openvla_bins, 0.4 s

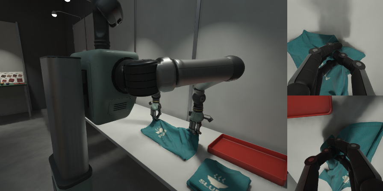R 342 238 897, 3 96 26, -74 20 -64, 1, tips 0 -7 145, 23 -9 141, 0 12 148, -23 -1 145. L 109 198 1185, 3 97 25, 87 -15 47, 0, tips 0 4 143, 23 6 142, 0 -12 150, -23 7 142. Base. Camera 533, 1 -98 -22

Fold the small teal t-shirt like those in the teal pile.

135 101 128 132 129 123 0 128 128 128 128 128 128 128 128 128 128 128 128 128 106 134 132 120 120 0 128 128 128 128 128 128 128 128 128 128 128 128 128 128 128
